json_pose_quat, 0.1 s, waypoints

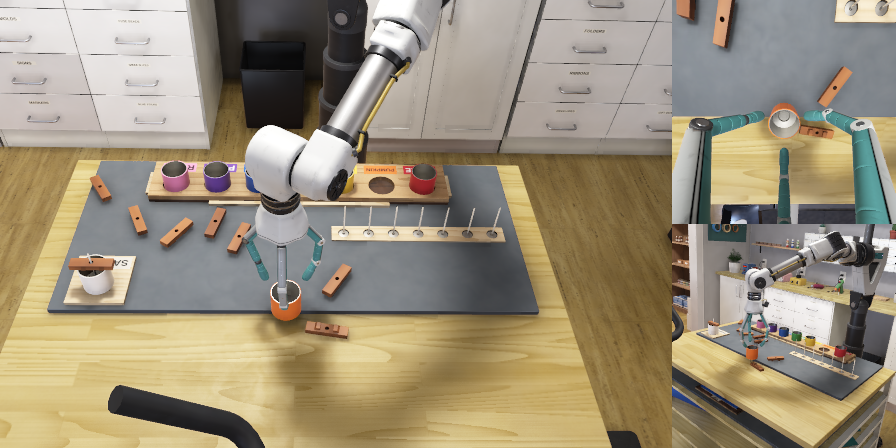R 99 -827 944, 1 0 -100, 97 -24 0, 69, tips 0 -41 199, 35 21 199, -35 21 199. Base. Camera 334 -1473 1818, -15 67 -72, 97 26 3
{"arm": {"position": [0.099, -0.827, 0.944], "rotation": [0.001, 0.786, 0.618, 0.003], "gripper": 0.069, "thumb": [0.000, -0.041, 0.199], "index": [0.035, 0.021, 0.199], "middle": [-0.035, 0.021, 0.199]}, "base": [0.000, 0.000, 0.000]}

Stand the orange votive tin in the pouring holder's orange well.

{"arm": {"position": [0.099, -0.827, 0.933], "rotation": [0.000, 0.786, 0.618, -0.001], "middle": [-0.036, 0.021, 0.199]}, "base": [-0.001, 0.000, 0.000]}
